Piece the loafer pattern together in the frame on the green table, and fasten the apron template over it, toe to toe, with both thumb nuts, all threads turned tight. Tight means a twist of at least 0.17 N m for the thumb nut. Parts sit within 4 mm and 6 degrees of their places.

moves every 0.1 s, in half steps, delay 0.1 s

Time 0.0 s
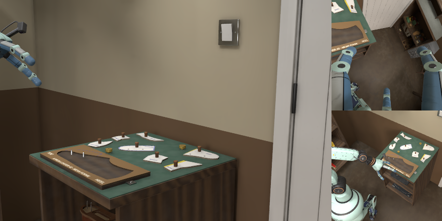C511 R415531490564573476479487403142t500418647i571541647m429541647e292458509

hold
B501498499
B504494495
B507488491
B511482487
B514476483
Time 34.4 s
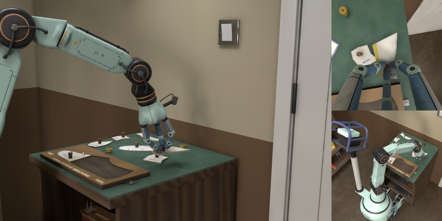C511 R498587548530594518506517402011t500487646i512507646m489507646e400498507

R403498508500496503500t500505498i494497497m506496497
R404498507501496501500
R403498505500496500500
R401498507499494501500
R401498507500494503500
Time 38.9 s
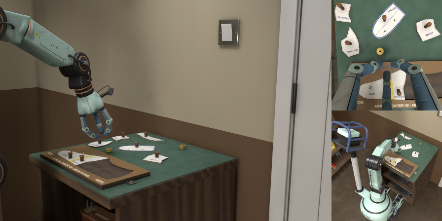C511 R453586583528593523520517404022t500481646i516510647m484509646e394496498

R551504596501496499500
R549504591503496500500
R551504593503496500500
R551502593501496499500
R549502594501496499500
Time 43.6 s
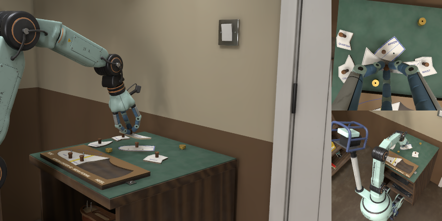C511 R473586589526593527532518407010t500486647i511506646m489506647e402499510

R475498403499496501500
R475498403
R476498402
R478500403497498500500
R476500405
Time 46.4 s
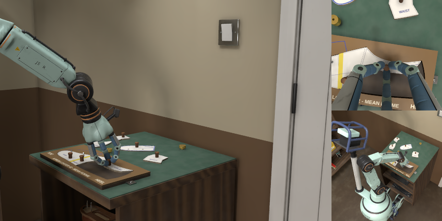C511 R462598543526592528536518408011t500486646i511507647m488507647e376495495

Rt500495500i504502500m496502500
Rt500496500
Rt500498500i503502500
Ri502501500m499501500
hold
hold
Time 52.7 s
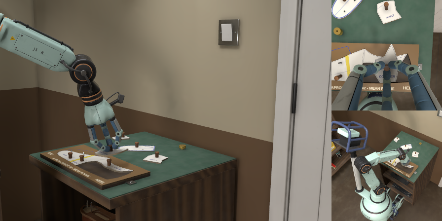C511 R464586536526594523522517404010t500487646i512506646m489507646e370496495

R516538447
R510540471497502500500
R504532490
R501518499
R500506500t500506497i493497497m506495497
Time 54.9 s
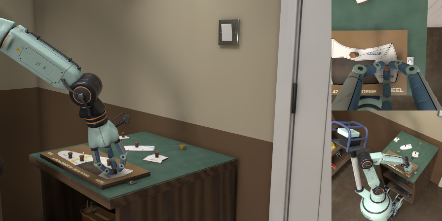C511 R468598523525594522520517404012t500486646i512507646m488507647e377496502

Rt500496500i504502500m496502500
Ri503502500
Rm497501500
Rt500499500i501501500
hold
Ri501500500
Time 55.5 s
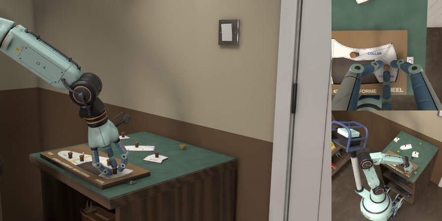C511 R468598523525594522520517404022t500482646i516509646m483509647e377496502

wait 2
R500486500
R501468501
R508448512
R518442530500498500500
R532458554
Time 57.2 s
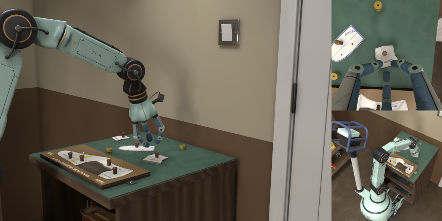C511 R495590566524594522526516405022t500482646i516509646m483509647e408501512

R512522514503498500500
R504514504
hold
hold
hold
R505514510
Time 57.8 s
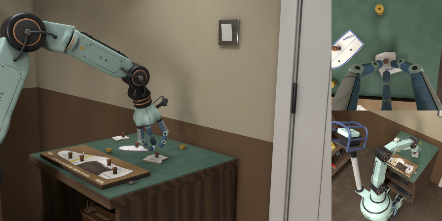C511 R497593568524594524527517405022t500482646i516509646m483509647e411502513

R511528518
R509534514
R503530506
R500516500
R500506500
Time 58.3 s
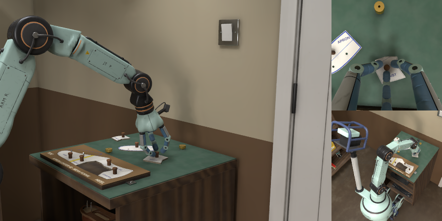C511 R498600571524594524527517405022t500482646i516509646m483509647e415504516

hold
hold
Rt500504500i496498500m505498500
hold
Rt500504500i496498500m505497499
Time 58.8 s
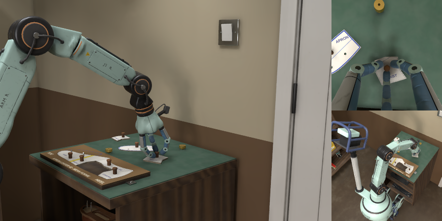C511 R498601571524594524527517405018t500484646i515509647m485509647e415504516

Rt500504500i496498500m505497499
Rt500504500i496498500m505497500
Rt500501500i498499499m502499499
Rt500503498i494497496m506497496
Rt500505497i493496495m507496495
R500498500
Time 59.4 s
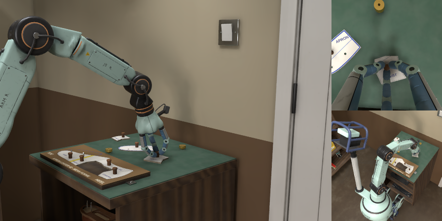C511 R498601571524594524527517405011t500487646i512507646m489506646e415504516

R497482497i494497497
R491464495t500504498
R474446487500506500500
R457438476500512500500
R435454464499514499500
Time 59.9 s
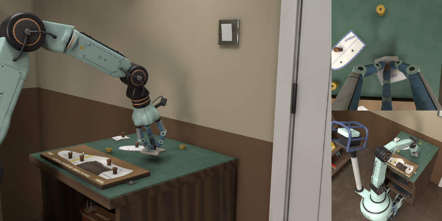C511 R495592569525594523524517404010t500487646i512507646m489506646e410502513

R420476457499516501500
R410490453499518501500
R407496450499518501500
R409496451499518501500
R412498451499518501500
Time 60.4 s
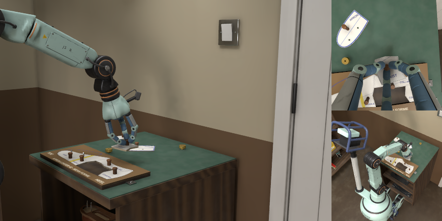C511 R472586557529594519509517402010t500487646i512507646m489506646e389496499

R409500451499516501500
R415506454499516501500
R436522466500514503500
R457536476500512503500
R478538488
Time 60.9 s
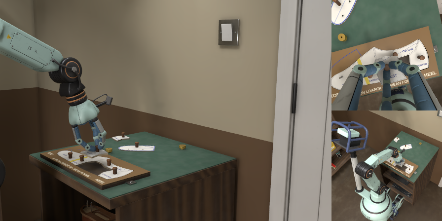C511 R450590545531594514493517402010t500487646i512507646m489506646e373496481

R493530496
R499516501
hold
hold
hold
R500504500499498504500
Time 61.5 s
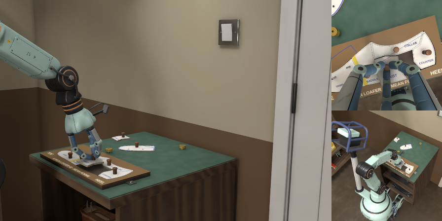C511 R449594544531594514493517402010t500487646i512507646m489506646e374496481

R499510501499498507500
R500512503497498506500
R501512501
R501510501501500499500
R500506503503500497500
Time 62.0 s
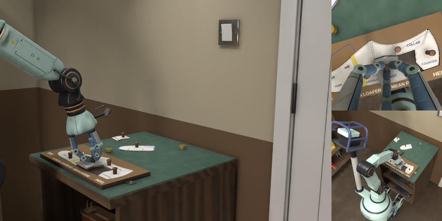C511 R449597545527595513493515401010t500487646i512507646m489506646e376495484

R499506501505500494500t500505497i495496497m505496497
R496506499508500491500
R496504499507500493500
hold
hold
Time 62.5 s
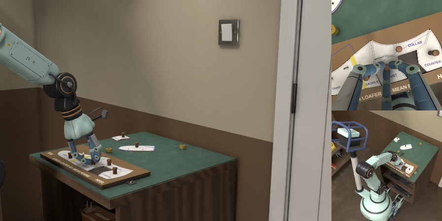C511 R448598545532593518494520402010t500487646i512506646m489506646e374496482

Rt500504498i496498498m504498498
Rt500501500i499499500m501499500
Rt500499500i501500500m499500500
Rt500497500i503501500m497501500
Rt500497500i503502500m497502500
Rm498501500
Rm498502500
Rt500498500i501501500
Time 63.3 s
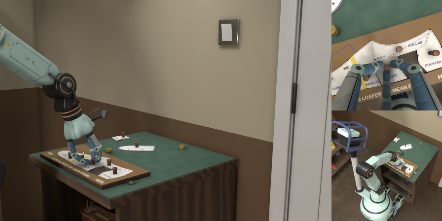C511 R448598545532593518494521402018t500483646i515508646m486508646e374496482

Rm498501500
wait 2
Ri500501500
hold
R500496500
R500482500
R500464503
R501448520500498500500
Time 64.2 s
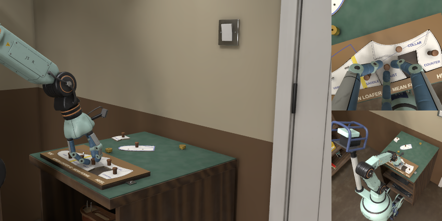C511 R448597545532593518494521402021t500481646i516509646m484509646e373496481

R505442542497494500500
R510460569497490500500
R514482591500490500500
R513496601500490500500
R511502603500490500500
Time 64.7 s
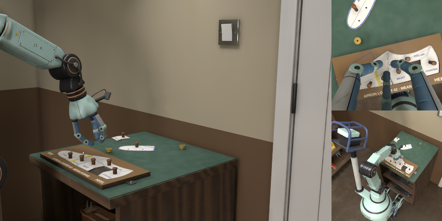C511 R450586559531593518500519402021t500481646i516510646m484509646e381495483

R513504601500488500500
R514504603500488500500
R514504600501490499500
R513504601503490500500
R513504601503488500500
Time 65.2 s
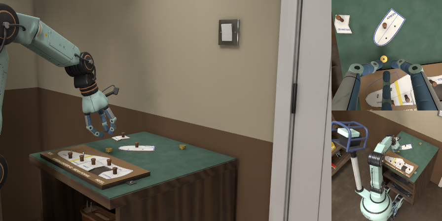C511 R454586587529594520510518402021t500481646i516510646m484509646e397497502

R513504599500488500500
R511504600500490500500
R511504600501490499500
R514504600501488499500
R514506597501488499500
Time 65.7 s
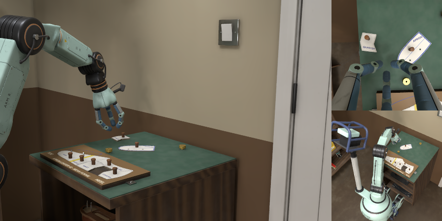C511 R457588618527594522521517404021t500481646i516510646m484509646e408507529

R513514583503492500500
R513518566503492500500
R512522541m500501500
R508522521
R503514506501498499500
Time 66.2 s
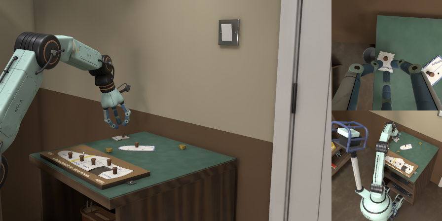C511 R461592635525594524527517405022t500481646i516510646m484509646e412515541

hold
R500500500
hold
R501502501
R504508504
R507516507
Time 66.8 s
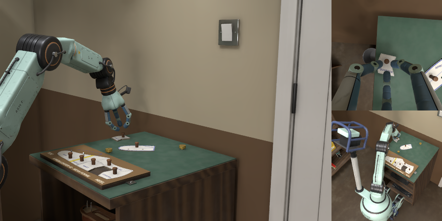C511 R461594636526593525528518406022t500481646i516510646m484510646e412516542

R509524511
R507530510
R504526504
R501518501
R500510500
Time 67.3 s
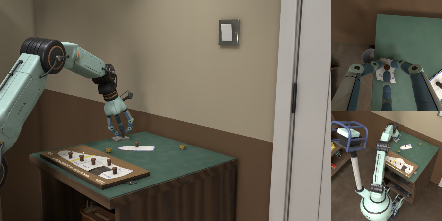C511 R463600638525593525528518406022t500481646i516510646m484510646e414518545

hold
R501500499
hold
hold
hold
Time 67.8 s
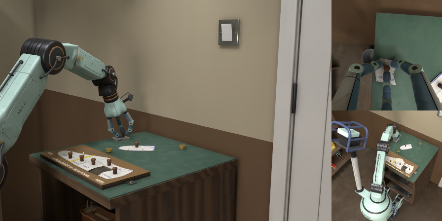C511 R463601638526593525528518406022t500481646i516510646m484510646e414519545

Rt500504500i497498500m504498500
hold
Ri496498500m504498500
Rt500504500i496498500m504497500
Ri496498500m504497500
Rt500500501i500499500m500499500
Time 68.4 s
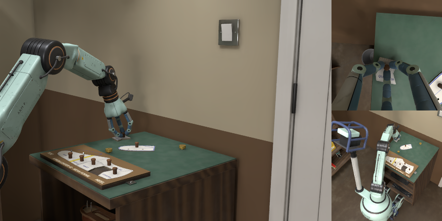C511 R463601638526593525528518406012t500486646i512507647m488507647e414519545

Rt500502498i496497497m504497497
Rt500505497i493496495m507496495
R500492497i493497496
R500474492i494497497m507497497
R499454477t500505498i494497498
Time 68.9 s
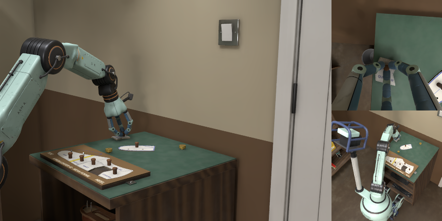C511 R463600638526593525528518406010t500486646i511506646m489506646e414518545

R498438458500498500500
R496442434500496500500
R495466411499494501500
R496486398499494501500
R497494397499494501500
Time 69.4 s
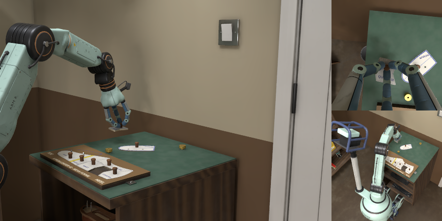C511 R462587621525593526531518407010t500487646i511507646m489507646e410508530

R497496394499494501500
R496498395499494501500
R494500394499496501500
R494500394497496500500
R496498395497494500500
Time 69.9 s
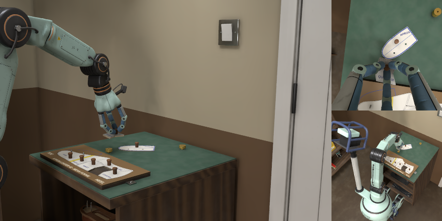C511 R461587592523593528536518408010t500487646i511507646m489507646e401499509

R496498395499494501500
R496498395499494501500
R496498395499494501500
R496498398497494500500
R496498398497494500500
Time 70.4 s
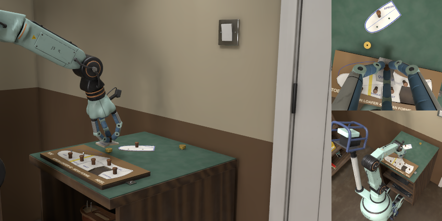C511 R459586563521593529541519411010t500487646i511507646m489507646e385495494

R497500397
R497502397499496501500
R496514412499494501500
R500532435
R501538463497498500500
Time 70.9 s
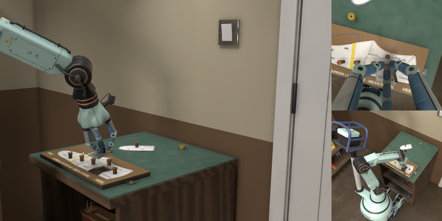C511 R458588537519593530545519413010t500487646i511507646m489507646e368496495

R501536484
R500524497
R501512501
hold
Ri493496496m506496497
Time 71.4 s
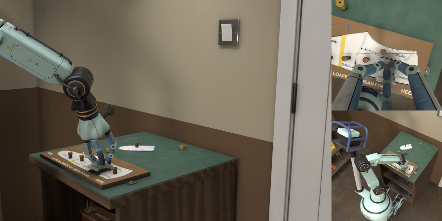C511 R458595534519594529546518413010t500487646i511507646m489507646e370496498

hold
R501502499497500503500
R503506497492500506500
R504512498492500506500
R503512500496500504500
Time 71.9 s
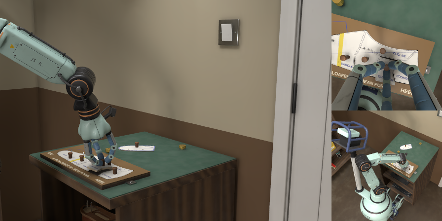C511 R458596533516595526545516412010t500487646i511506646m489506646e372496498

R500512500499500501500
R500508500501500499500
R499504501504500496500
R500504500508500491500i496497498m505497498
R499506499507500493500i495497498m506497497
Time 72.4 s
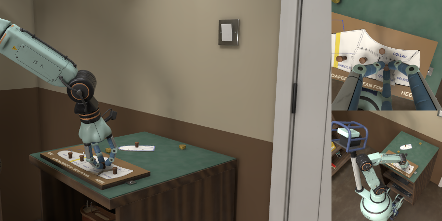C511 R459598533519594528546517413010t500486646i511506646m488506646e373496498

hold
R500504500501500499500
hold
hold
R499502501499496501500
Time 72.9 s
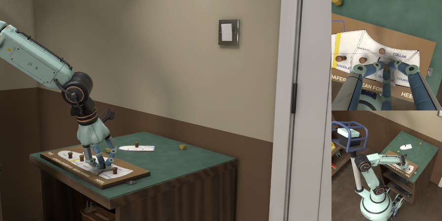C511 R458598533521593530546517413010t500486646i511506646m489506646e372496498

R497498503499492501500
R497500503500492500500
R500502500501496501500
R503504497507500510500
R506504497513500515500
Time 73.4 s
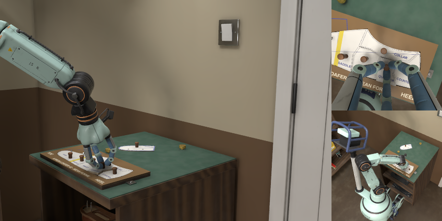C511 R458598533516593532549521415010t500486646i511506646m489506646e373496500

R506506497512500511500
R504506498
Rt500507497m504498499
hold
hold
R500500500
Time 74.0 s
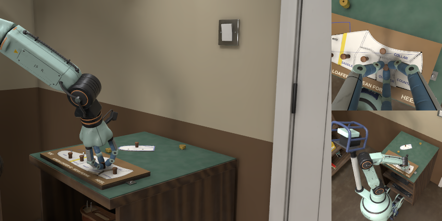C511 R459598533512592537548527417010t500485647i511505646m489506646e376496502

R500494500
R500494500506502508500
R501496499511502515500
R503498500508502512500m506496497
hold
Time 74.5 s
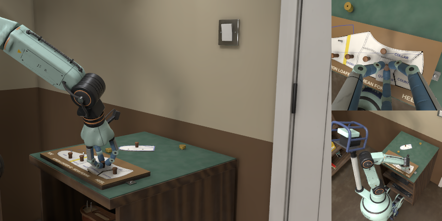C511 R459597533506591541545535418010t500487646i511507646m489506647e379496504

hold
hold
R500500500494500497500
R499498501487498496500
R497496503484498496500
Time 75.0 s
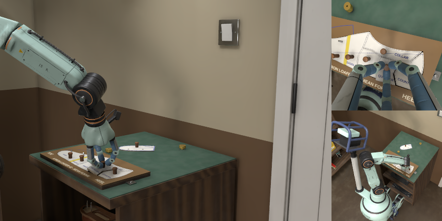C511 R459597533506592539545532417010t500487646i511507646m489506647e379496503

R500498503484500496500
R500498503484500496500
R500498503484498496500
R499504501
R500510500499500499500
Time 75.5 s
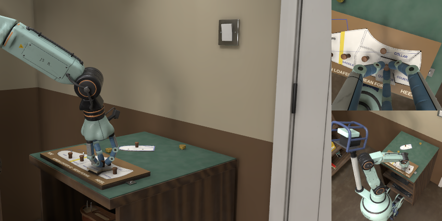C511 R458596534509596525547518414010t500487646i511507646m489506647e377496500

R500508500501500499500
R500506500503500497500
R500506497505500494500
R500508497508500491500
hold
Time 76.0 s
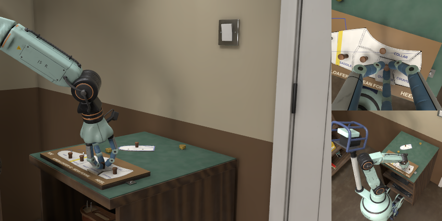C511 R458598533512595528548519414010t500487646i511506646m489506646e377496500

R500506500
hold
hold
R503502500i495496497m506498497
R506500500
hold
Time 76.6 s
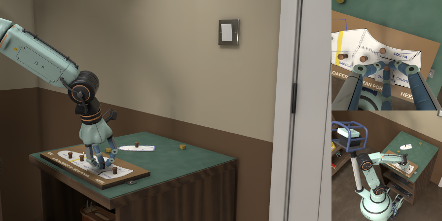C511 R459598533514594530548520414010t500487646i511507646m489507646e375496500

R501500501500500497500
R497502500501500493500
R496504499500500489500
R497504500500500492500
hold
